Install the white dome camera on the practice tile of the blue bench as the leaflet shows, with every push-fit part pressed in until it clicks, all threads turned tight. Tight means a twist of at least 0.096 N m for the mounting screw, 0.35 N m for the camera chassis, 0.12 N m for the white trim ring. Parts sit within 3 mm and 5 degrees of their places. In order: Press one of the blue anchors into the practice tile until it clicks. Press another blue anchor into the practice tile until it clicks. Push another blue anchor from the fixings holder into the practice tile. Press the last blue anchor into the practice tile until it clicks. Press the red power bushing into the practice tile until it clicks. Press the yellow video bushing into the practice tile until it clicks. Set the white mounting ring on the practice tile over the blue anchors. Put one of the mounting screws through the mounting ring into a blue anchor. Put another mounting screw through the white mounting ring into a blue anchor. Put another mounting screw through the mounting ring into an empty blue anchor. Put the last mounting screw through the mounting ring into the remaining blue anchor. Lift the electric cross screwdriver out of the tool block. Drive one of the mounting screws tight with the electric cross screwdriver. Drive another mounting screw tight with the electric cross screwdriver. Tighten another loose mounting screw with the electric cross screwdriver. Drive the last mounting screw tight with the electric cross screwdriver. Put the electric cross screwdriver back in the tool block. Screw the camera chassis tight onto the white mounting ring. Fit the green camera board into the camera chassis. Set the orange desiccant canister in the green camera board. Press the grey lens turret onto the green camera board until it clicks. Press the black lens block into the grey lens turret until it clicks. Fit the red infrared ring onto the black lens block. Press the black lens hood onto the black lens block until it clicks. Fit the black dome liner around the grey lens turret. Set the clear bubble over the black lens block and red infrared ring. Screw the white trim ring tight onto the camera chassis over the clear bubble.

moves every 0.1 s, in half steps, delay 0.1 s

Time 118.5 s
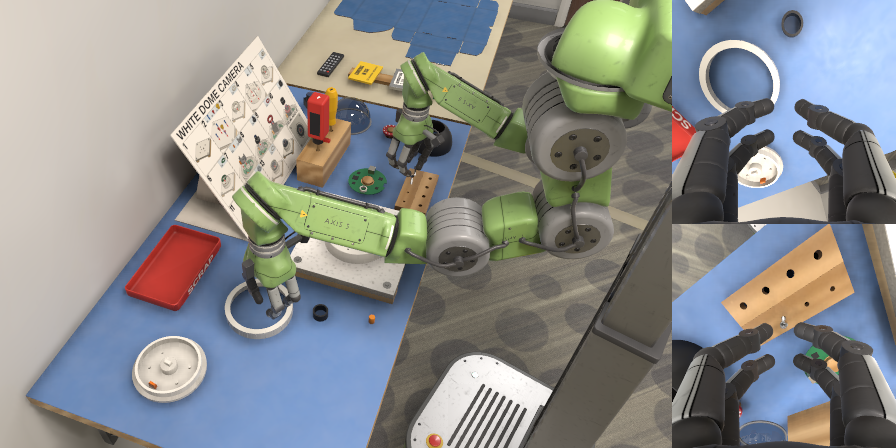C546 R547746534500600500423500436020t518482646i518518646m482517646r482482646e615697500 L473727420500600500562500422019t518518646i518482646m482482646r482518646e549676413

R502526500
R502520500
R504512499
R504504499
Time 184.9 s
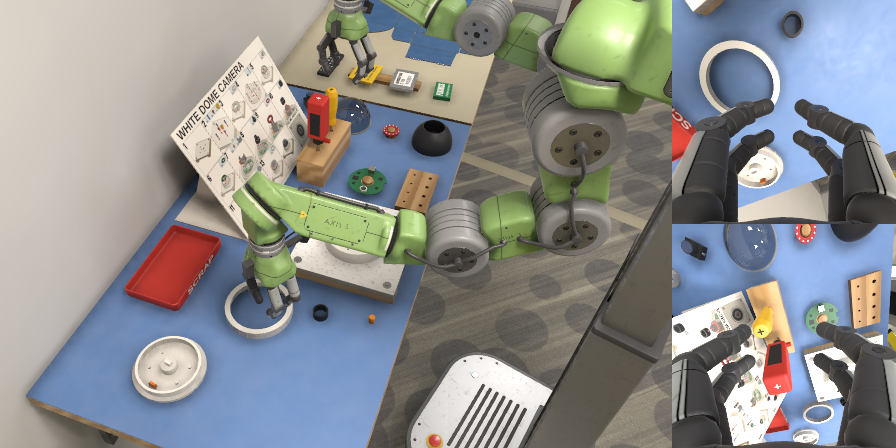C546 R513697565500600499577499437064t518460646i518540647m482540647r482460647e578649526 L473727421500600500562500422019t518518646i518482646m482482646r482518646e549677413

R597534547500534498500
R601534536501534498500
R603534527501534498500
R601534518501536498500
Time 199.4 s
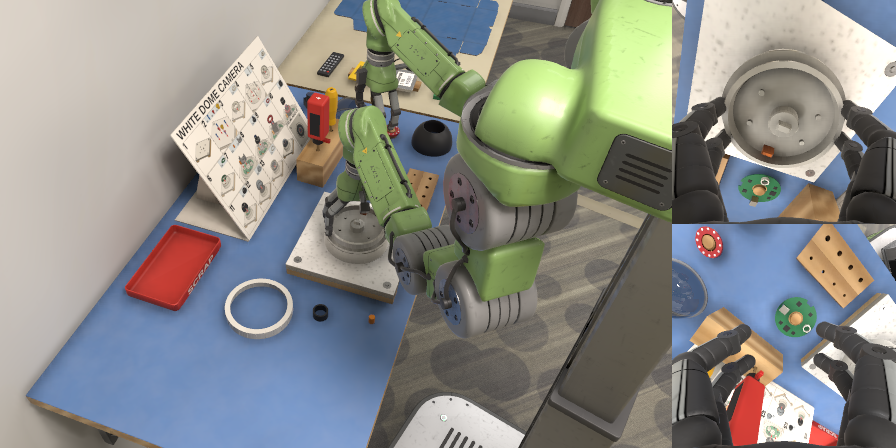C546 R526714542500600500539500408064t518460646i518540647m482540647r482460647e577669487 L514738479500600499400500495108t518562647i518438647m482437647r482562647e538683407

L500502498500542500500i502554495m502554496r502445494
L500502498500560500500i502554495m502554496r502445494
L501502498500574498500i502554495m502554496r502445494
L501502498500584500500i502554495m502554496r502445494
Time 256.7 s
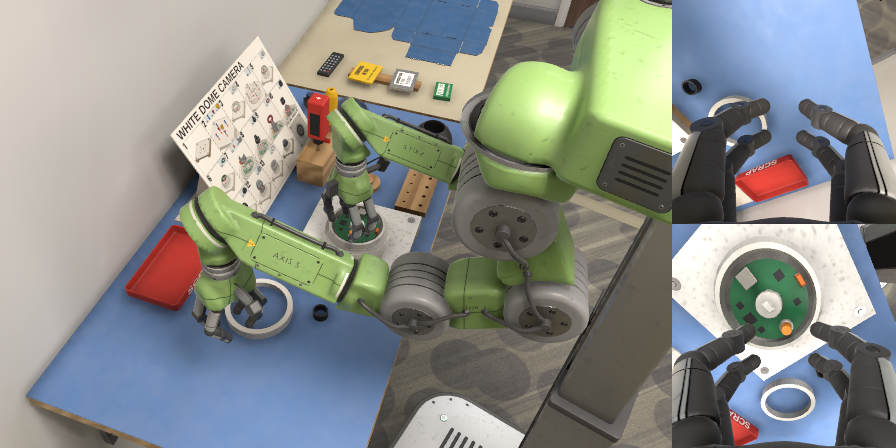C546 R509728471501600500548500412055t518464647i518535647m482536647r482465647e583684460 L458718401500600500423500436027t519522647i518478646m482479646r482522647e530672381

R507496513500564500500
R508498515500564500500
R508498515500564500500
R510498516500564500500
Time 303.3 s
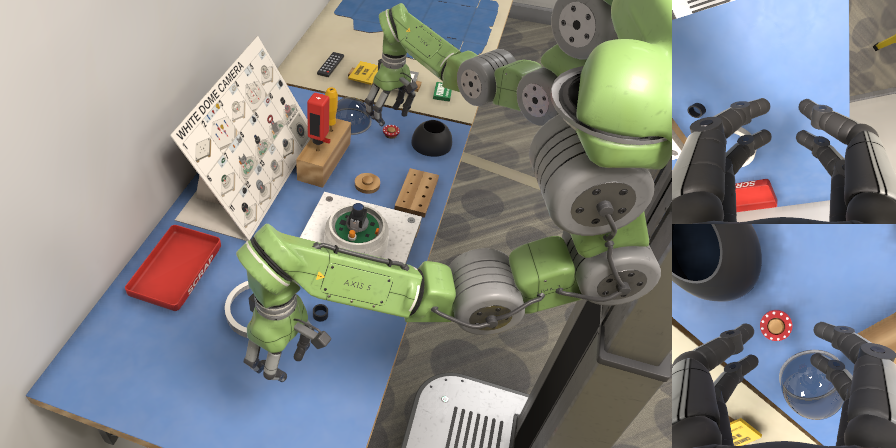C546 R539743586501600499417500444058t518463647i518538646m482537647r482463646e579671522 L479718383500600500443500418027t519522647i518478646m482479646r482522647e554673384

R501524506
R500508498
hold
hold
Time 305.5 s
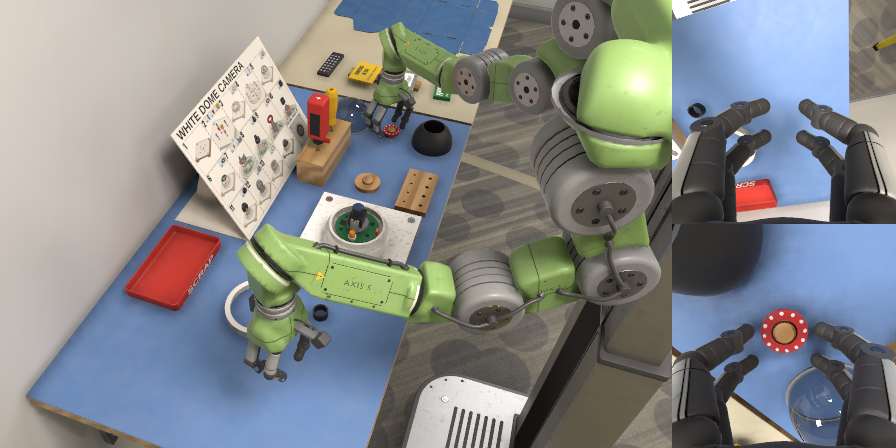C546 R539755588500600500417500444054t518465647i518536647m482535647r482465646e578674523 L479718383500600500443500418027t519522647i518478646m482479646r482522647e554673384

Rt500505500i500495500m500495500r500505500
Rt500505500i500495500m500495500r500505500
Rt500505500i500495500m500495500r500505500
Rt500506500i500495500m500494500r500505500
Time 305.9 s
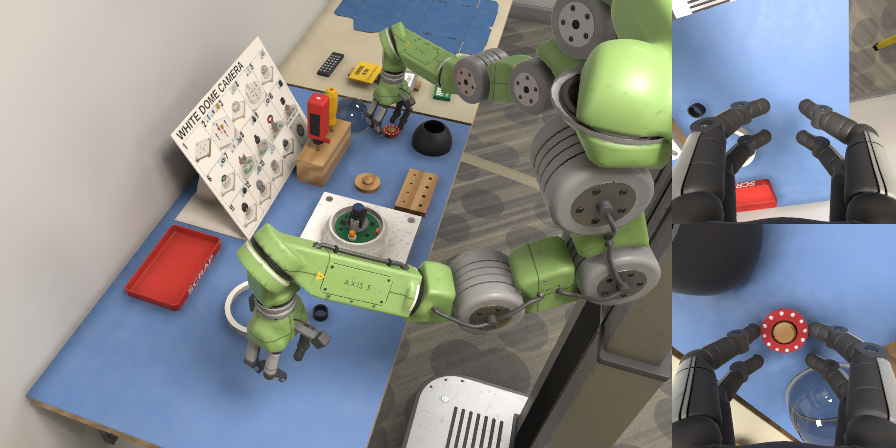C546 R539755588500600500417500444043t518471647i518530647m482529647r482471647e578674523 L479718383500600500443500418027t519522647i518478646m482479646r482522647e554673384

Rt500501500i500499500m500494500r500505500
Rm500494500r500505500
Rm500494500r500505500
Ri500500499m500494499r500505500
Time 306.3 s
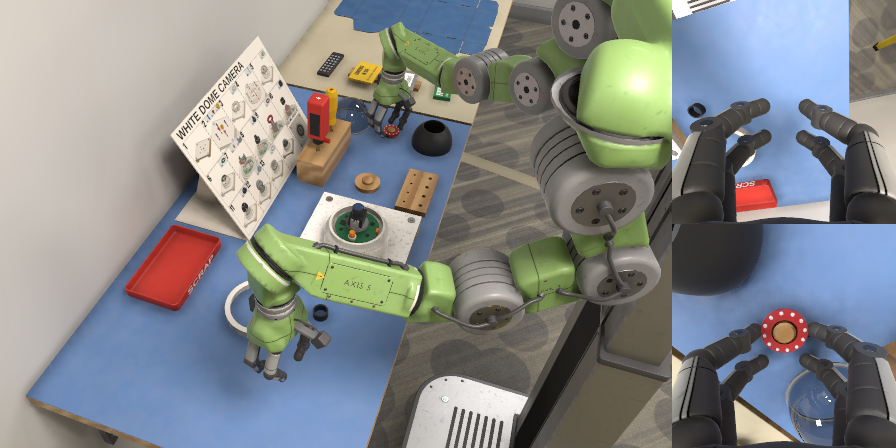C546 R539755588500600500417500444043t518471647i518531647m482523647r482476646e578674523 L479718383500600500443500418027t519522647i518478646m482479646r482522647e554673384

Rm500494500r500505500
Rm500495500r500505500
Rm500495500r500505500
Ri500501500m500495500r500505500
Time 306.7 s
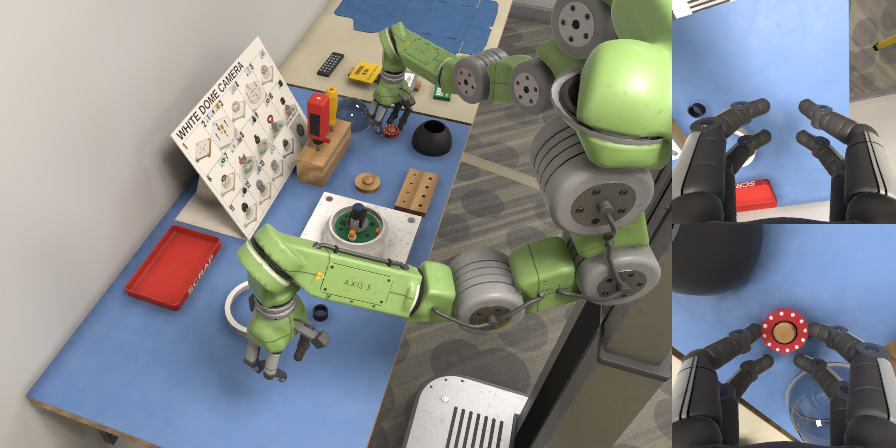C546 R539755588500600500417500444044t518471647i518531646m482517647r482482647e578674523 L479718383500600500443500418027t519522647i518478646m482479646r482522647e554673384

Rm500495500r500505500
Rm500495500r500505500
Rm500495500r500505500
Rm500495500r500505500
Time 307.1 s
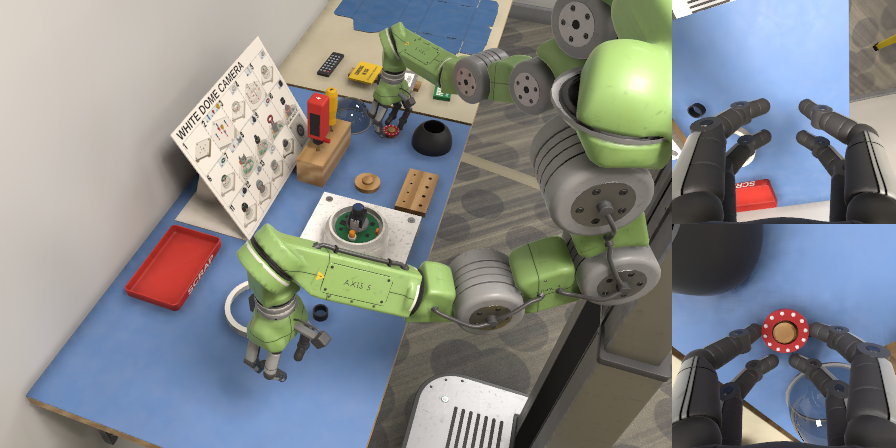C546 R539755588500600500417500444044t518472647i518532646m482511647r482487647e578674523 L479718383500600500443500418027t519522647i518478646m482479646r482522647e554673384

Rm500495500r500505500
Rm500495500r500505500
Rm500496500r500505500
Rt500503499i500498500m500497499r500502499
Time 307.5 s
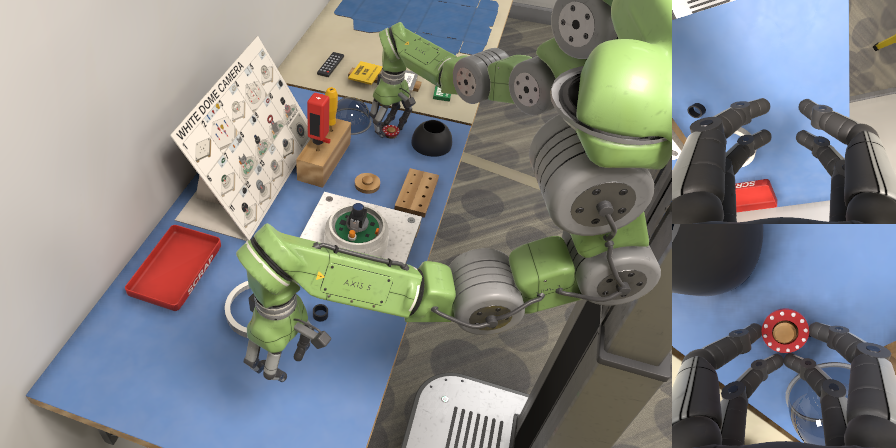C546 R539755588500600500417500444044t518472647i518532646m482506647r482492647e578674523 L479718383500600500443500418027t519522647i518478646m482479646r482522647e554673384

Rt500507498i500492499m500492496r500507496
Rt500506499i500496500m500498499r500503499
Rt500502500i500497500m500496499r500504499
Rt500505499i500492499m500491496r500509497
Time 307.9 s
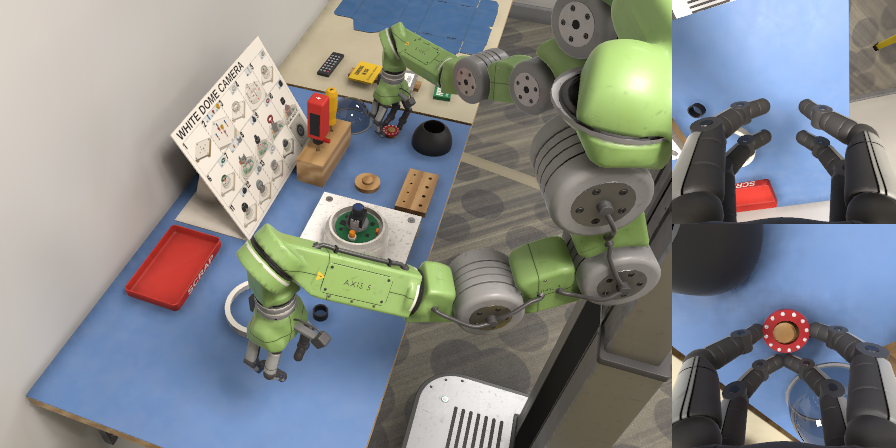C546 R539755588500600500417500444042t518474647i518532647m482506647r482493647e578674523 L479718383500600500443500418027t519522647i518478646m482479646r482522647e554673384

Rt500506498i500489498m500488495r500511495
R501494498t500507498i500488498r500512495
R499478496
R498460492
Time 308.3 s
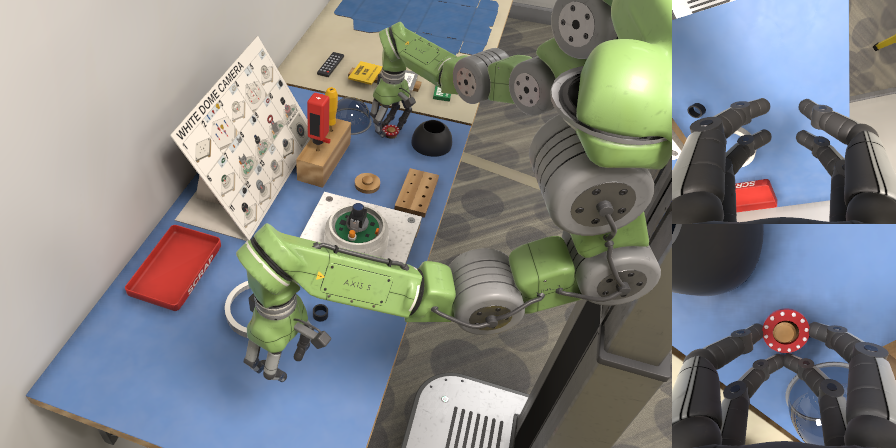C546 R539753588500600500417500444040t518474646i518531647m482505647r482494647e579674523 L479718383500600500443500418027t519522647i518478646m482479646r482522647e554673384

R496446472
R492444448500502500500
R488452433500512498500
R485460426498522499500
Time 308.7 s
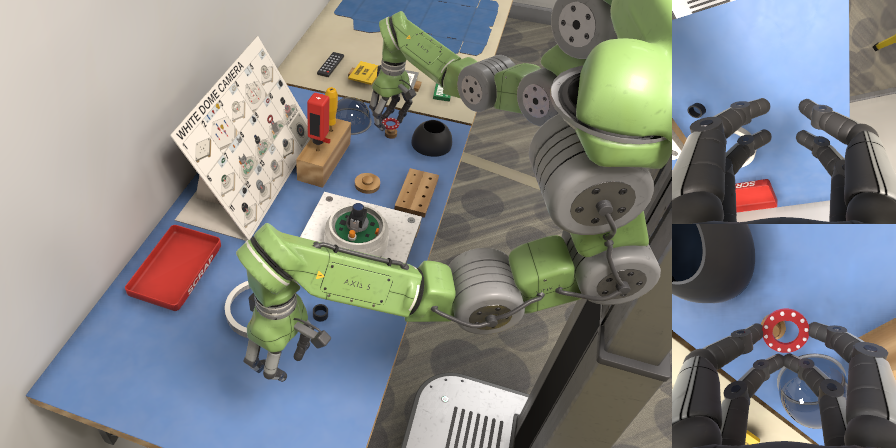C546 R537743579499600501415500447040t518474646i518531647m482505647r482494647e581675515 L479717383500600500443500418027t519522647i518478646m482479646r482522647e554673384

R482466416498530499500
R480468406498532500500
R478470398498530500500
R478470396498528499500
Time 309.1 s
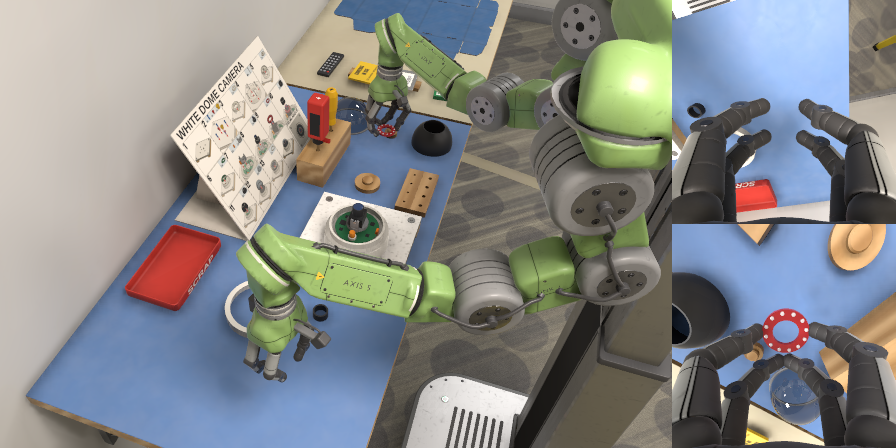C546 R533736561499600501406499466040t518474646i518531647m482505647r482494647e584678502 L479718383500600500443500418027t519522647i518478646m482479646r482522647e554673384

R478470396498528499500
R478470396498528499500
R478470396498526499500
R478470396498526499500
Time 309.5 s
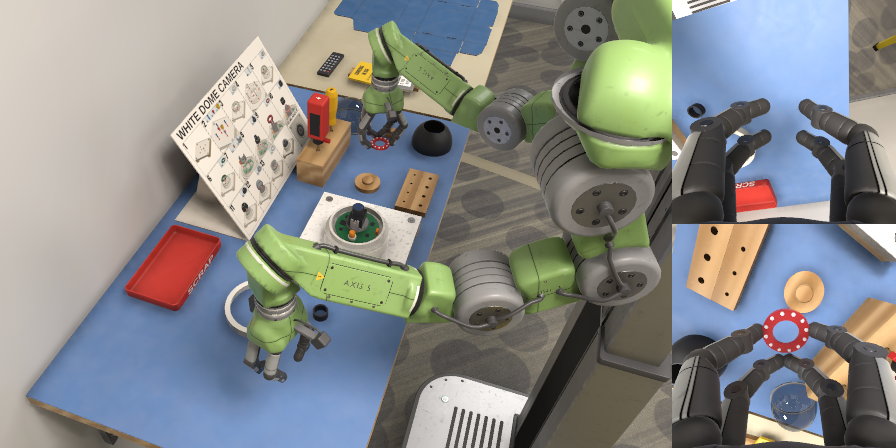C546 R528730540500600501401500485040t518474646i518531647m482505647r482494647e588680492 L479718383500600500443500418027t519522647i518478646m482479646r482522647e554673384

R478470396498526500500
R480468396498528500500
R480468396498528500500
R478470396498528499500
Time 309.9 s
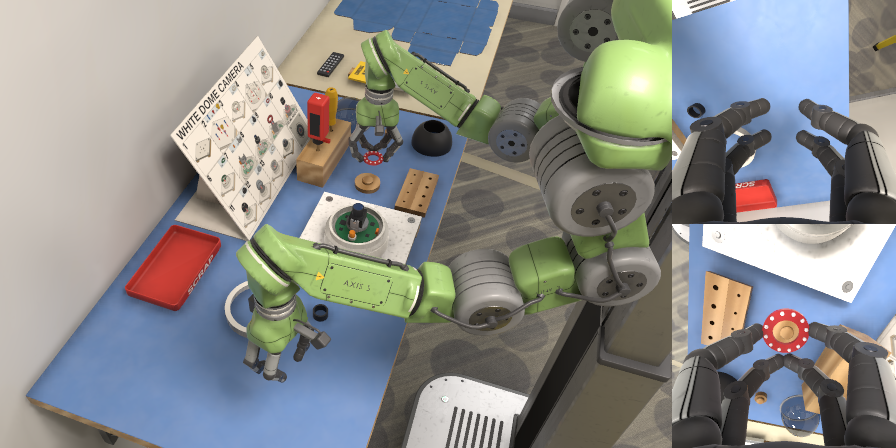C546 R523722516499600501400499506040t518474646i518531647m482505647r482494647e591680485 L479718383500600500443500418027t519522647i518478646m482479646r482522647e554673384

R478472396498528499500
R479472400498530499500
R482476412498532500500
R485484426498534500500
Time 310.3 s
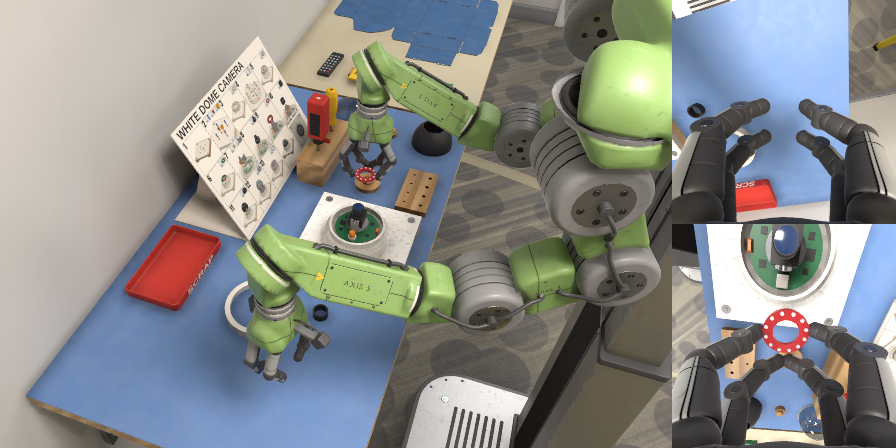C546 R519717498500600501403500525040t518474646i518531647m482505647r482494647e590679481 L479718383500600500443500418027t519522647i518478646m482479646r482522647e554673384

R488494429498522500500
R488504431
R491514451500502500500
R496520474
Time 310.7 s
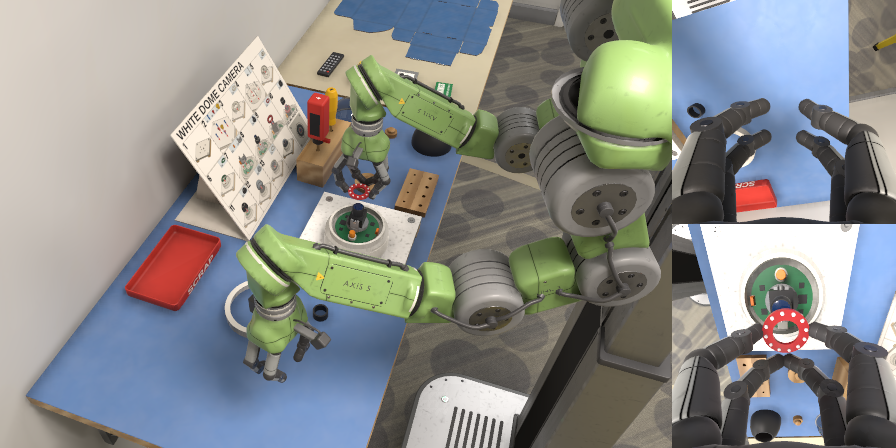C546 R516718485500600501406500535040t518474646i518531647m482505647r482494647e588681479 L479718383500600500443500418027t519522647i518478646m482479646r482522647e554673384

R500518490498500500500
R501512496
R502506500
R502502500
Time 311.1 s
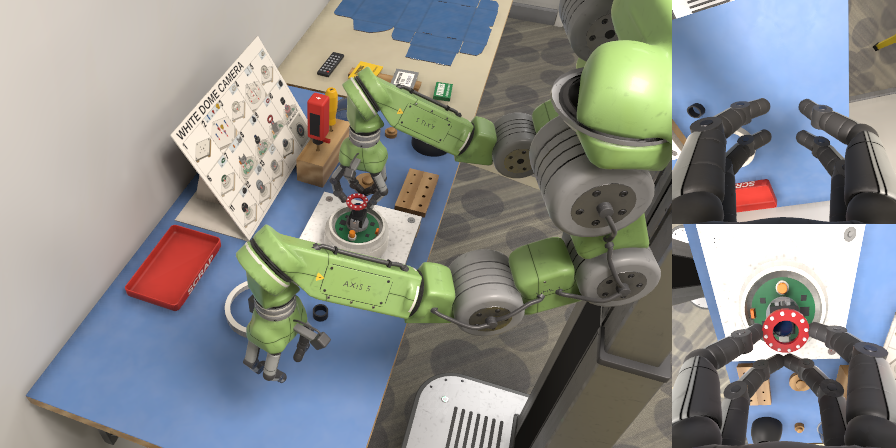C546 R515721483500600500406500535040t518474646i518531647m482505647r482494647e588683478 L479718383500600500443500418027t519522647i518478646m482479646r482522647e554673384

hold
R502500500
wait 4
R504500501
hold
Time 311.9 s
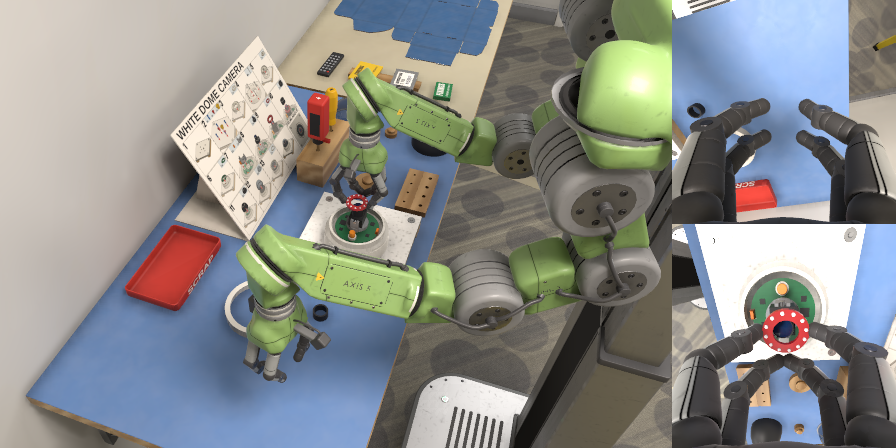C546 R515721483500600500406500535040t518474646i518531647m482505647r482494647e589683478 L479718383500600500443500418027t519522647i518478646m482479646r482522647e554673384

R504500501
hold
hold
R504504499504500501500
R506510499507500503500
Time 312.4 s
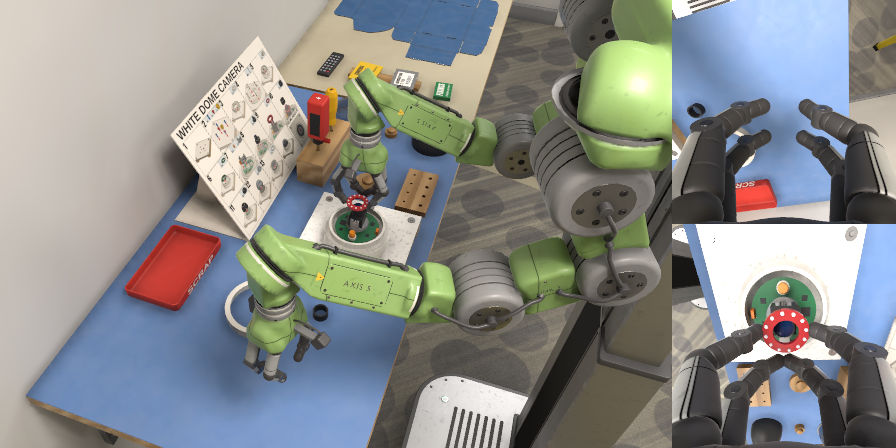C546 R516722484500600500406500535040t518474646i518531647m482505647r482494647e589684478 L479718383500600500443500418027t519522647i518478646m482479646r482522647e554673384

R506516499
R504518499
R504518499
R502518500
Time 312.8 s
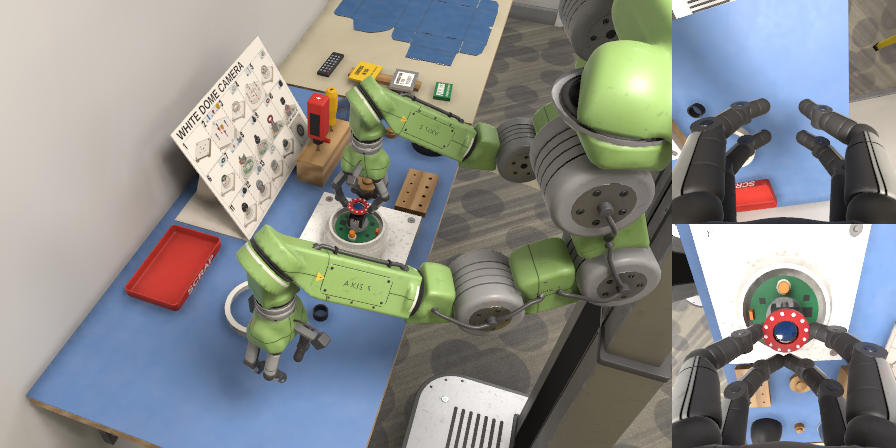C546 R516725483499600503406498535040t518474646i518531647m482505647r482494647e590686478 L479718383500600500443500418027t519522647i518478646m482479646r482522647e554673384

R502518500
R502516501502500500500
hold
hold
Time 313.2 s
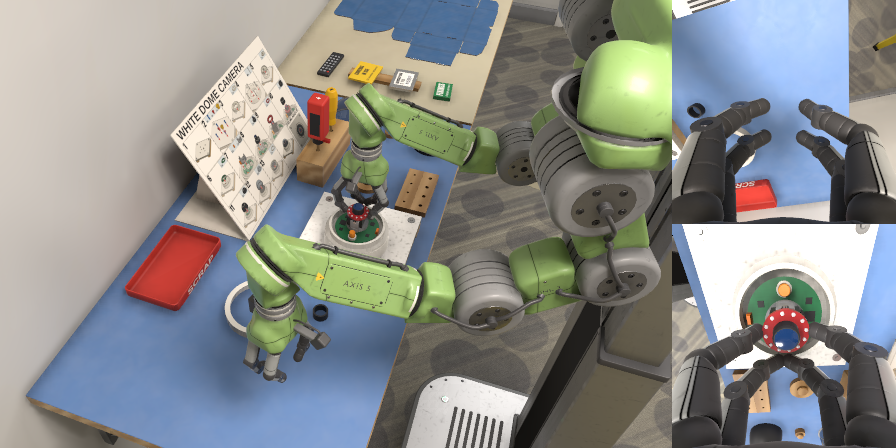C546 R516729483499600504406498535040t518474646i518531647m482505647r482494647e591688478 L479718383500600500443500418027t519522647i518478646m482479646r482522647e554673384

hold
R502502500t500504499i500492498m500491496r500508496
Rt500501500i500497500m500497499r500503499
Rt500499500i500501500m500501500r500499500
Rt500499500i500502500r500499500
R502498501t500498500i500502500m500502500r500498500
R502492500t500498500i500502500m500502500r500498500
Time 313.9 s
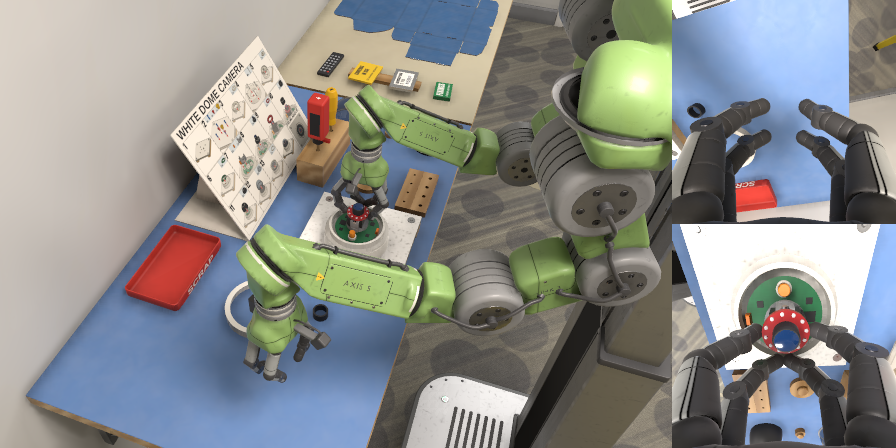C546 R516729483499600504406498535044t518473647i518532647m482507647r482492647e591688478 L479718383500600500443500418027t519522647i518478646m482479646r482522647e554673384

R502476500t500495500i500505500m500507500r500493500
R501458498t500489500i500510500m500517500r500483500
R502444489498492500500i500510500m500523500r500477500
R498442474498484500500t500494500i500506500m500522500r500480500
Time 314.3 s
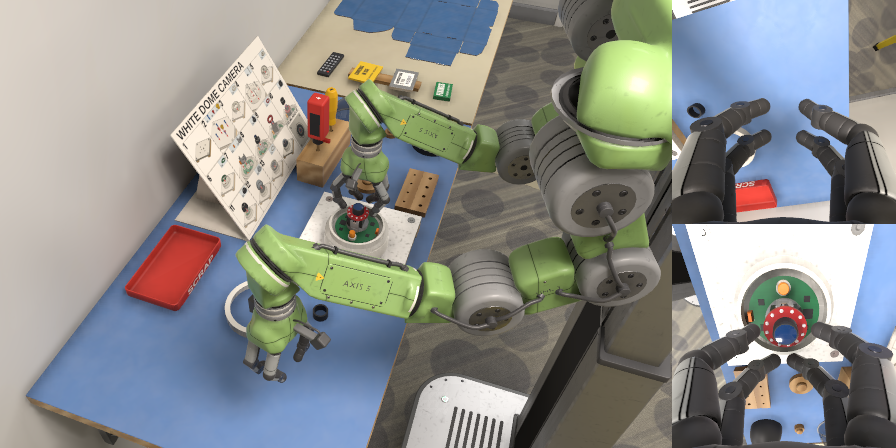C546 R516721482499600503406498533061t518463647i518540647m482520647r482478647e590684478 L479718383500600500443500418027t519522647i518478646m482479646r482522647e554673384

R488460447500468500500t500501500i500501500m500514499
R476484421500454498500t500503500i500497500
R467508411500444498500t500504500i500496500
R459524411498442500500i500495500
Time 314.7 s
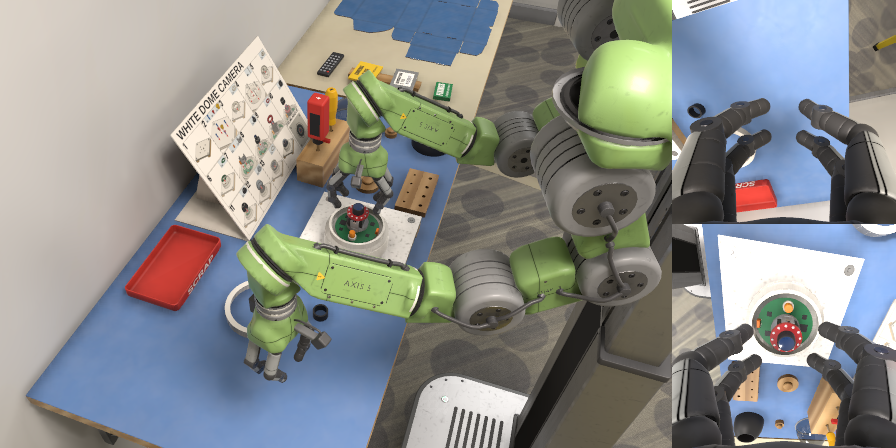C546 R512716471499600503400499509061t518464647i518541647m482533647r482466647e584680475 L479718383500600500443500418027t519522647i518478646m482479646r482522647e554673384

R457538413498444500500i500495500
R456542418498446500500i500495500
R458544426498444500500
R463544437496440501500i500498500
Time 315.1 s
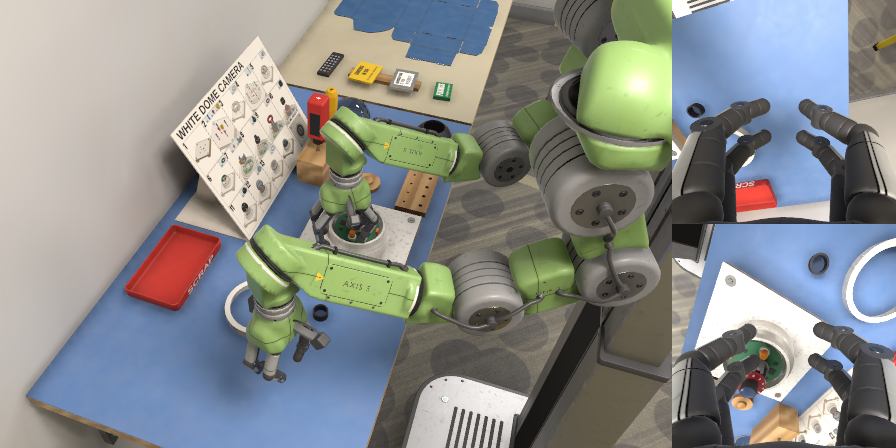C546 R503724453499600503405500469054t518466647i518536647m482534646r482466647e575682469 L479718383500600500443500418027t519522647i518478646m482479646r482522647e554673384

R470542450496438501500
R474540461496438501500
R478538468498436500500
R480538476498436500500
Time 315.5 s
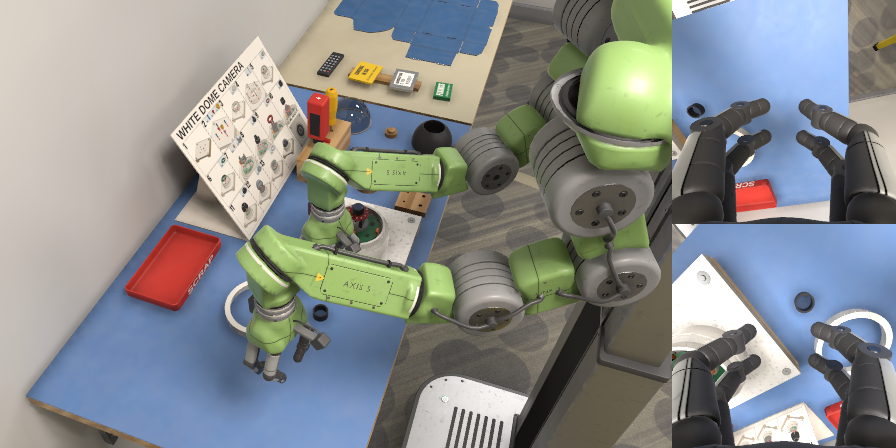C546 R496733443500600501427500431053t518466647i518535647m482534646r482466647e569682465 L479718383500600500443500418027t519522647i518478646m482479646r482522647e554673384

R483536479498438500500
R483534481498440500500
R486530485498448500500
R489528488499458502500
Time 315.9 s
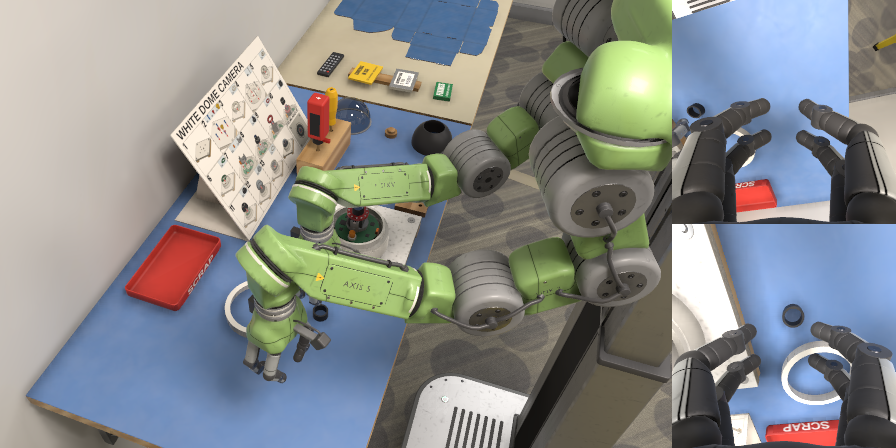C546 R492741438501600501464501407053t518466647i518535647m482534646r482466647e565681463 L479718383500600500443500418027t519522647i518478646m482479646r482522647e554673384

R493532489499476502500
R496534491
R499522496
R500508500
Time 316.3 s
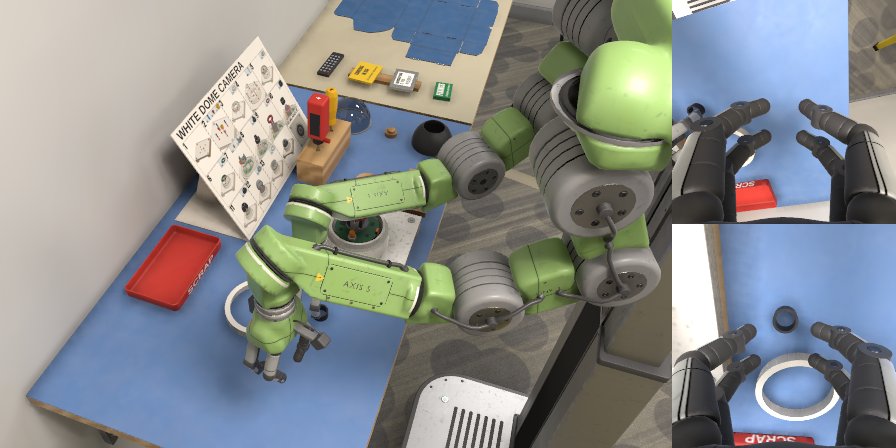C546 R490748435500600500478500402053t518466647i518535647m482534646r482466647e563681462 L479718383500600500443500418027t519522647i518478646m482479646r482522647e554673384

hold
hold
R502514501
R502530501
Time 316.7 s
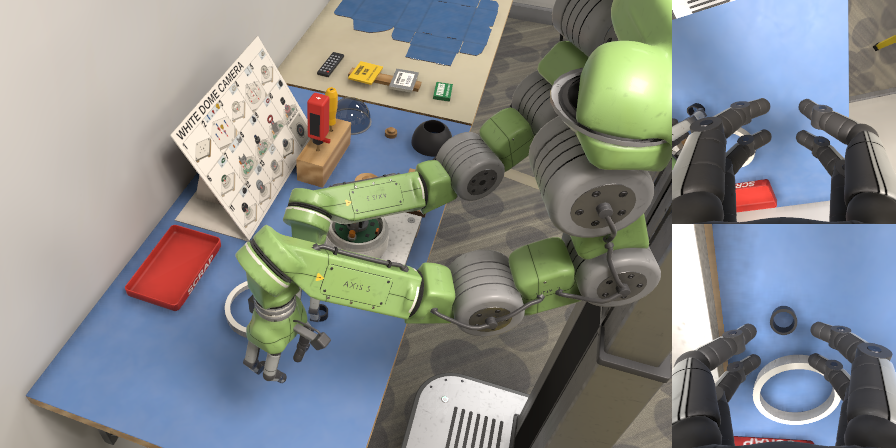C546 R490748435500600500478500403053t518466647i518535647m482534646r482466647e563682462 L479718383500600500443500418027t519522647i518478646m482479646r482522647e554673384

R502536501
R502528501
R504516501
R502504501
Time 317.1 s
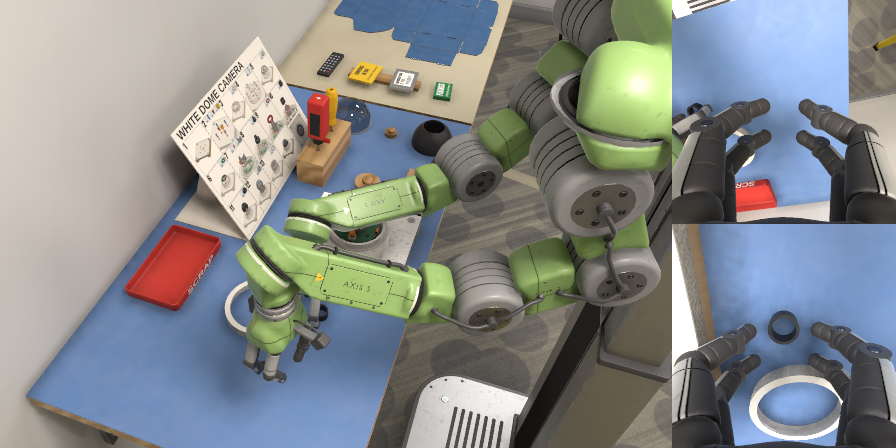C546 R490755436500600500478500403053t518466647i518535647m482534646r482466647e563682461 L479718383500600500443500418027t519522647i518478646m482479646r482522647e554673384

hold
hold
Rt500503500i500497500m500497500r500503500
Rt500505500i500495500m500495500r500506500
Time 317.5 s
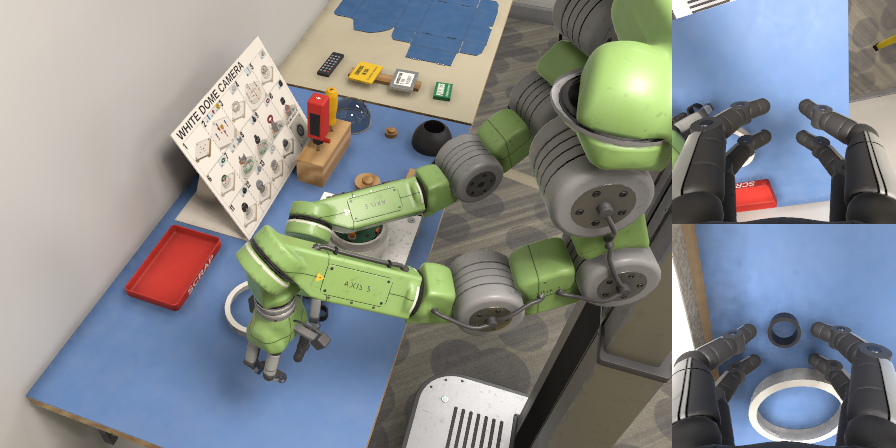C546 R490755436500600500478500403052t518466647i518534647m482534646r482466647e563683462 L479718383500600500443500418027t519522647i518478646m482479646r482522647e554673384

Rt500505500i500495500
Rt500505500i500495500m500495500r500506499
Rt500505500i500495500m500495500r500506499
Rt500505500i500495500m500495500r500506500
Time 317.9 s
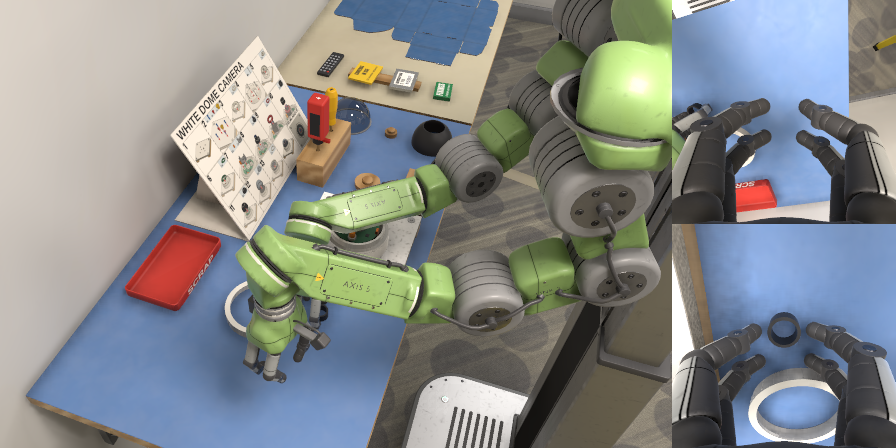C546 R490755436500600500478500403040t518472647i518528647m482528646r482473646e563683462 L479718383500600500443500418027t519522647i518478646m482479646r482522647e554673384

Rt500505500i500495500m500495500
Rt500505500i500495500m500495500r500504500
Rt500505500i500495500m500496500r500505500
Rt500505500i500495500m500495500r500505500
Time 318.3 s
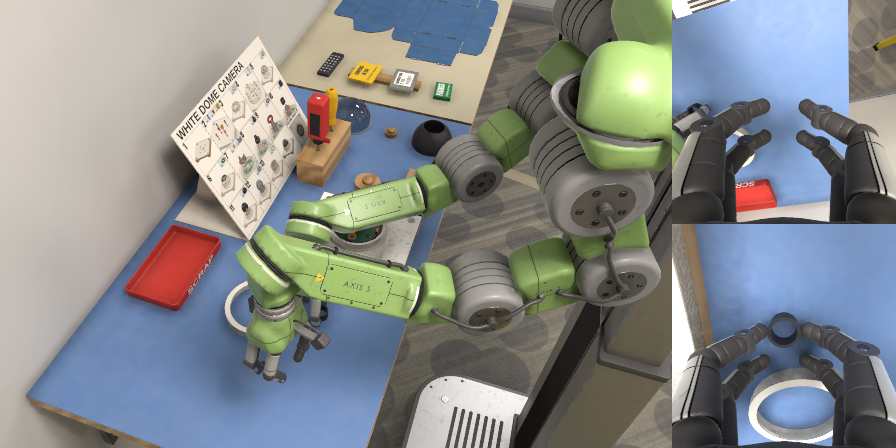C546 R490755436500600500478500403030t518478647i518524647m482522646r482478647e563683462 L479718383500600500443500418027t519522647i518478646m482479646r482522647e554673384

Rt500500499i500499500m500496500r500505500
Rt500499500m500496501r500505500
Rm500496500r500505500
Rm500495500r500505500
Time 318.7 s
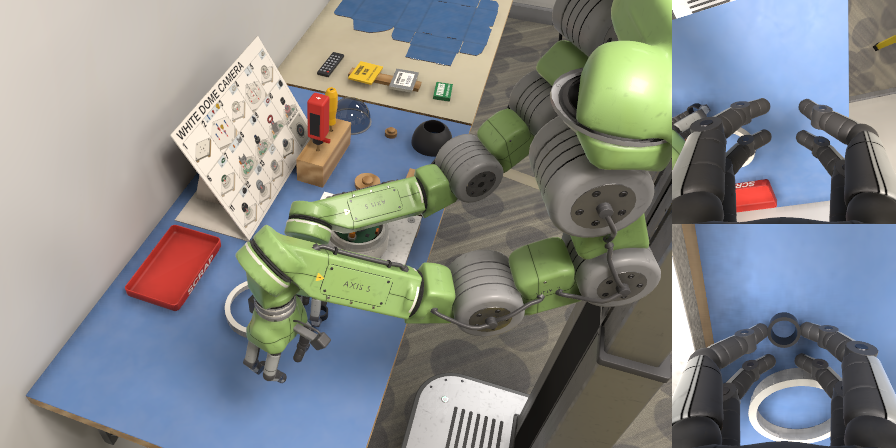C546 R490755436500600500478500403030t518477647i518523647m482518647r482484647e563683462 L479718383500600500443500418027t519522647i518478646m482479646r482522647e554673384

Rm500494500r500505500
Rm500495500r500505500
Rm500495500r500505500
Rm500494500r500506500
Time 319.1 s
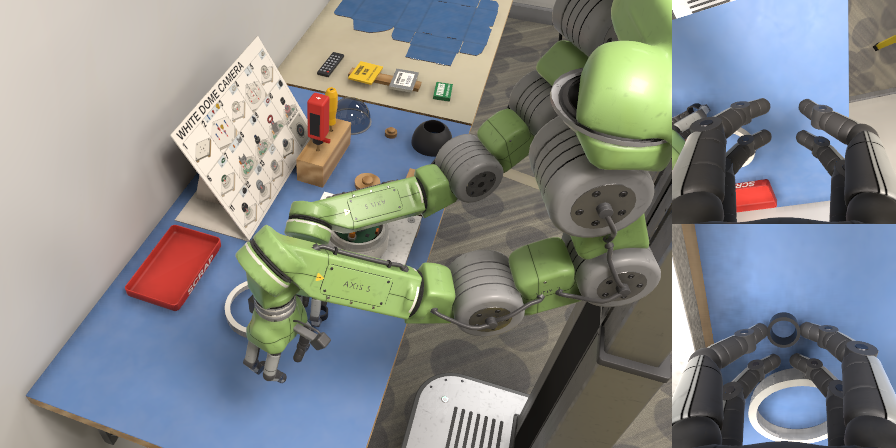C546 R490755436500600500478500403030t518477647i518523647m482512647r482490647e563683462 L479718383500600500443500418027t519522647i518478646m482479646r482522647e554673384

Rm500494500r500506500
Rm500494500
Rt500507498i500491497m500493497r500507497
Rt500519493i500474490m500477487r500523487
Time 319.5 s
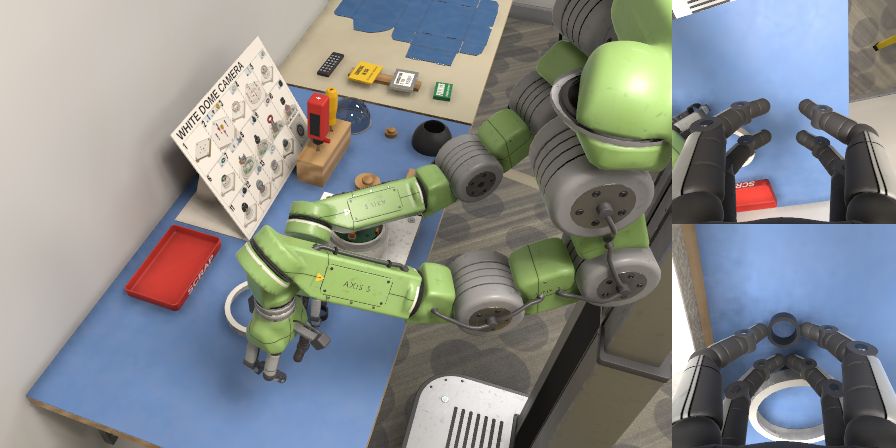C546 R490755436500600500478500403029t518478647i518523647m482507647r482494647e563683462 L479718383500600500443500418027t519522647i518478646m482479646r482522647e554673384

Rt500529486i500460479m500465474r500536473
Rt500531484i500457475m500462470r500539469
R502494501t500531484i500457475m500462471
R505480503
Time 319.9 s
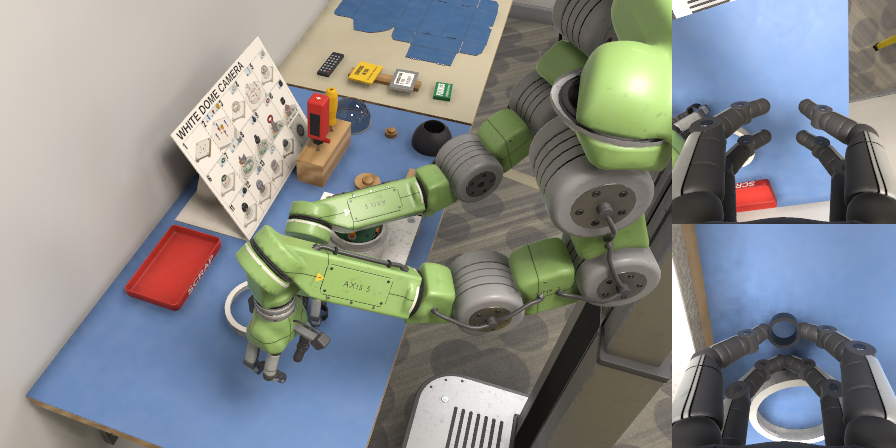C546 R490755436500600500478500403024t518480646i518521646m482505645r482496645e563683462 L479718383500600500443500418027t519522647i518478646m482479646r482522647e554673384

R506462509
R511446522
R517436537
R525432554500496498500
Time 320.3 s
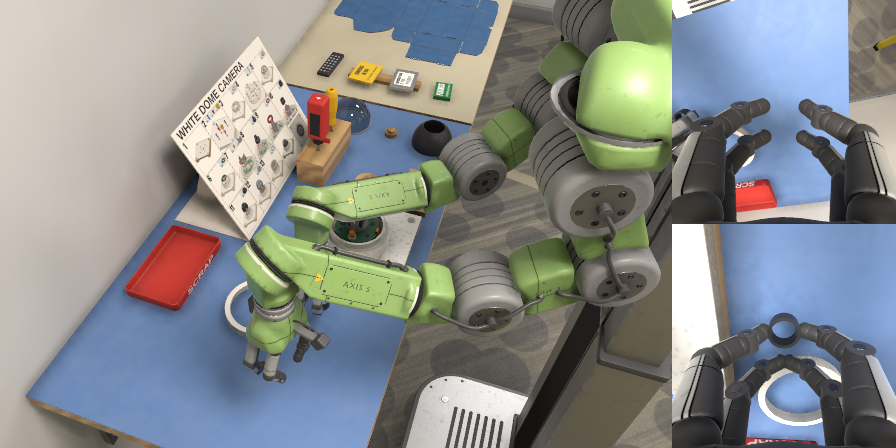C546 R492745440499600500478499403024t518480646i518521646m482505645r482496645e566683464 L479718383500600500443500418027t519522647i518478646m482479646r482522647e554673384

R531432565500492498500
R533434572502492500500
R536436576502492500500
R537436578501492498500
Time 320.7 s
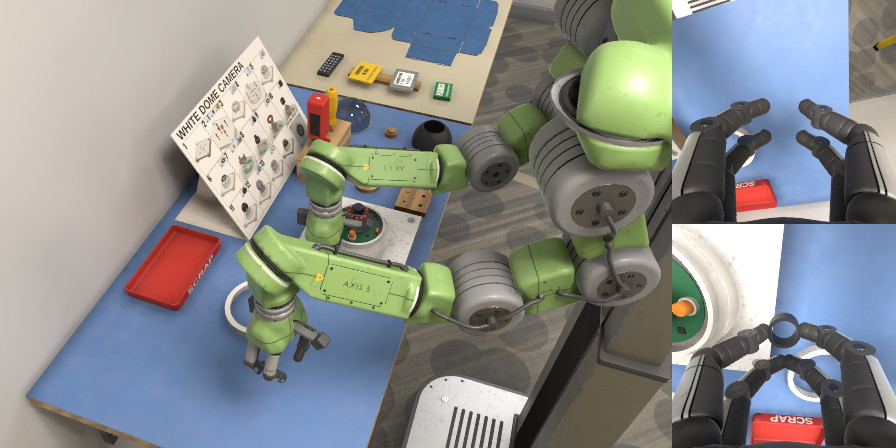C546 R498732454499600499483499401024t518481646i518521646m482505645r482496645e574682470 L479718383500600500443500418027t519522647i518478646m482479646r482522647e554673384

R537436578501494498500
R535440578501492498500
R535444578501492498500
R534456574501492498500
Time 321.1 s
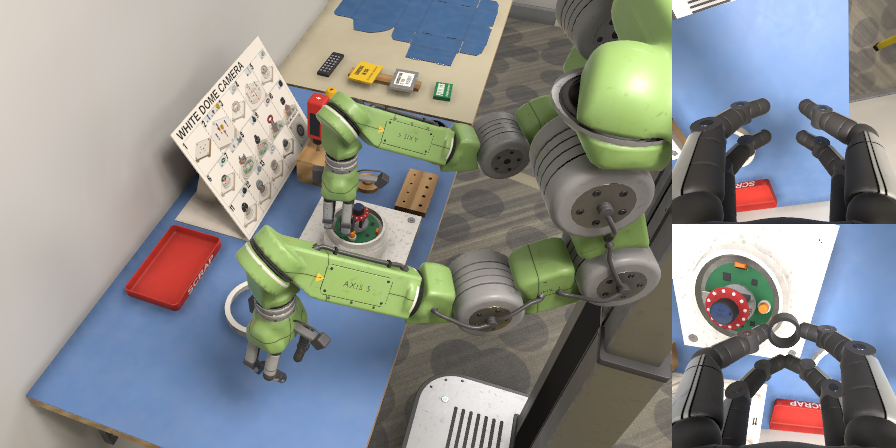C546 R505719470499600499488499401024t518481646i518521646m482505645r482496645e580678475 L479718383500600500443500418027t519522647i518478646m482479646r482522647e554673384

R531472565
R523494544
R512512524
R505516511
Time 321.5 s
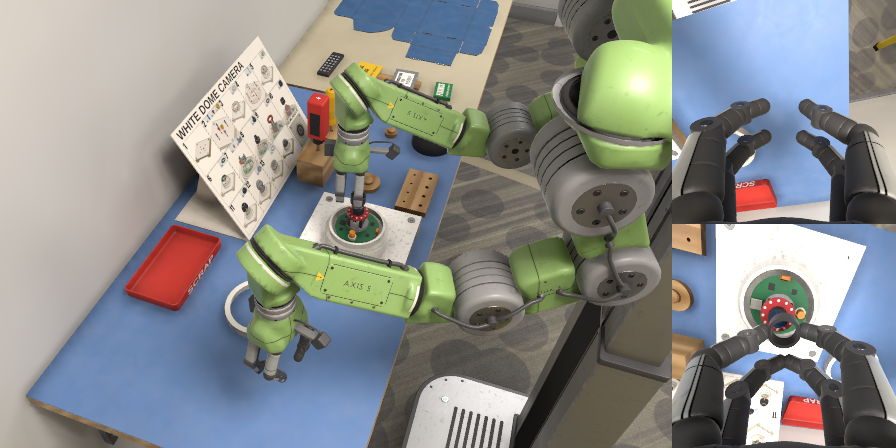C546 R510717479500600500490500400024t518481646i518521646m482505645r482496645e584677478 L479718383500600500443500418027t519522647i518478646m482479646r482522647e554673384

R503510505
R502506501
R504504501
hold
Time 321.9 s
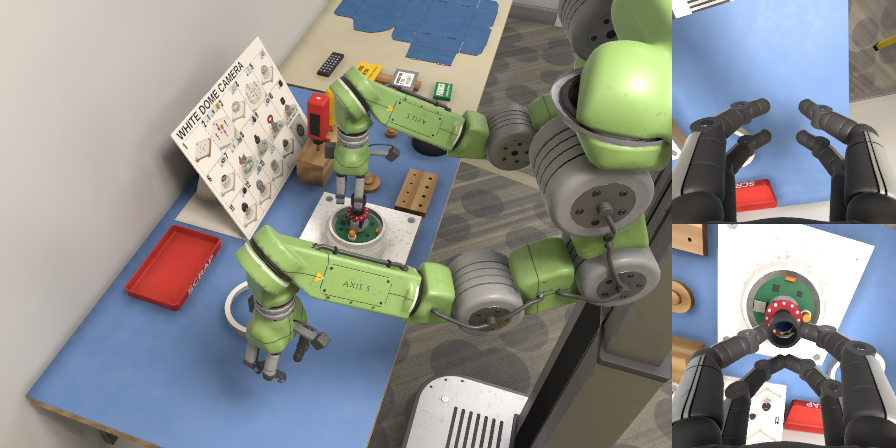C546 R510719480500600500490500400024t518481646i518521646m482505645r482496645e584678478 L479718383500600500443500418027t519522647i518478646m482479646r482522647e554673384

hold
hold
R502504501
R502508501
R500512502498500500500
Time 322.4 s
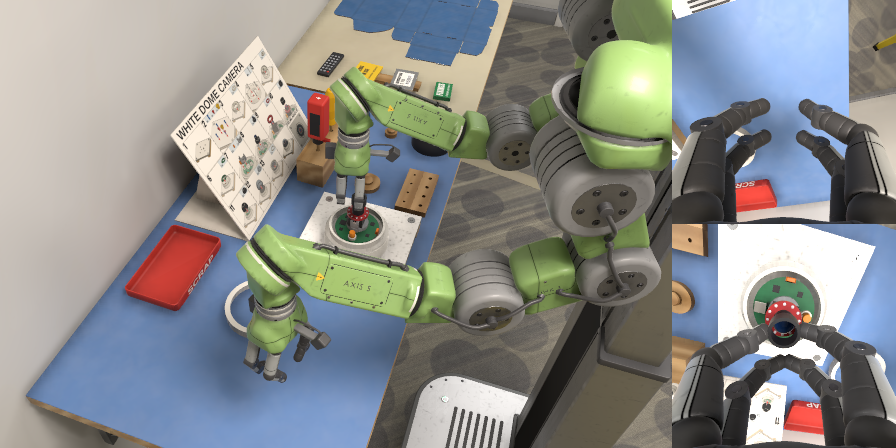C546 R510719480500600500490500400024t518481646i518521646m482505645r482496645e584678478 L479718383500600500443500418027t519522647i518478646m482479646r482522647e554673384

R500514502
R502516501
R504516501500500502500
R504514501
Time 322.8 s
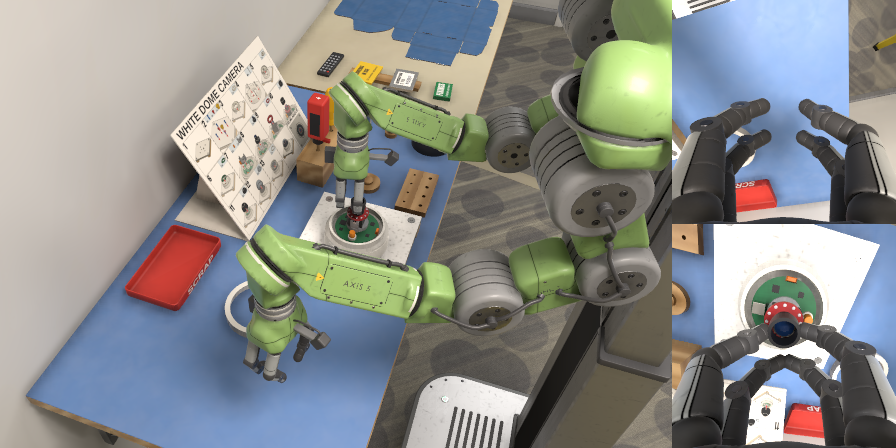C546 R510723480500600499490499400024t518481646i518521646m482505645r482496645e585680478 L479718383500600500443500418027t519522647i518478646m482479646r482522647e554673384

R502512501
R502510501
R502510501
R502510500
